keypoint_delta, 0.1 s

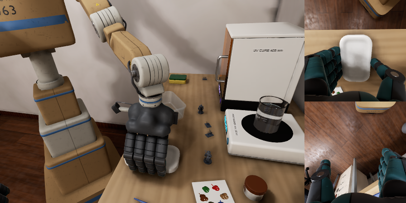R -439 361 171, 0 100 0, 87 0 50, 156, tips 0 -96 181, 43 93 184, 14 93 184, -14 93 184, -43 93 184. L -30 421 402, -5 100 -2, 25 3 97, 93, tips 0 62 180, 43 -56 184, 14 -56 184, -14 -56 184, -43 -56 184. Camera 448, -4 51 86, 100 7 0

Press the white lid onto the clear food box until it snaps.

R500501500500499499500499499 L501497503494501481502500511t500479499i500509500m500509500r500509500l500509500
